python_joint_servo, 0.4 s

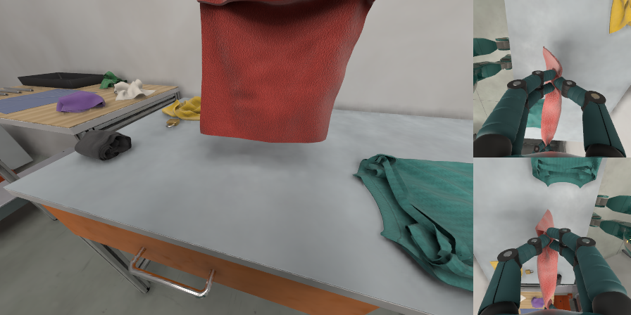R joints 98 36 -49 71 88 -115 -127, 516 -84 486, -1 1 -100, -100 -7 1, 0, tips 0 -12 144, 12 0 145, -12 1 147. L joints 103 50 -64 77 -79 106 55, 516 153 492, 0 -1 -100, 100 6 0, 0, tips 0 11 144, 12 -2 146, -12 -2 145. Torso joints 483. Base. Head 14 35. Camera 193 22 411, 79 20 -58, 25 -97 0
right.servo_j([1.718, 0.621, -0.855, 1.239, 1.529, -2.010, -2.222])
right.gripper.move(0.000)
right.move_thumb(0.000, -0.012, 0.144)
right.move_index(0.012, 0.000, 0.145)
right.move_middle(-0.012, 0.001, 0.147)
left.servo_j([1.805, 0.879, -1.114, 1.341, -1.386, 1.852, 0.961])
left.gripper.move(0.000)
left.move_thumb(0.000, 0.011, 0.144)
left.move_index(0.012, -0.002, 0.146)
left.move_middle(-0.012, -0.002, 0.145)
torso.move(0.483)
base.move(0.000, 0.000, 0.000)
head.move(0.249, 0.619)

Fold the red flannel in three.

right.servo_j([1.718, 0.621, -0.855, 1.240, 1.528, -2.009, -2.222])
right.gripper.move(0.001)
right.move_thumb(0.000, 0.011, 0.132)
right.move_index(0.012, -0.017, 0.135)
right.move_middle(-0.012, -0.020, 0.134)
left.servo_j([1.804, 0.879, -1.114, 1.342, -1.387, 1.851, 0.961])
left.move_thumb(0.000, -0.012, 0.131)
left.move_index(0.012, 0.017, 0.134)
left.move_middle(-0.012, 0.016, 0.135)
head.move(0.251, 0.621)
